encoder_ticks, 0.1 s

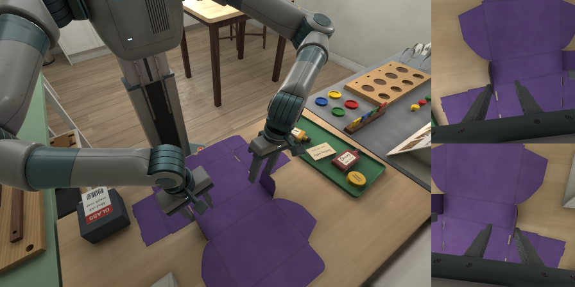R joints 70 32 -89 94 -104 72 -118, 613 -114 83, 1 18 -98, 0 -98 -18, 55. L joints 68 31 -86 93 -104 75 -119, 614 108 83, 0 -17 -98, -1 -98 17, 56. Torso joints 815. Base. Camera 877 -192 674, -58 32 -75, 53 85 -5
2841,2414,1037,3115,870,2872,706,55,2822,2402,1070,3104,861,2899,692,56,815,0,0,2048

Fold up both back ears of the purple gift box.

2793,2410,1074,3089,905,2786,655,55,2774,2400,1106,3088,884,2808,650,56,815,0,0,2048
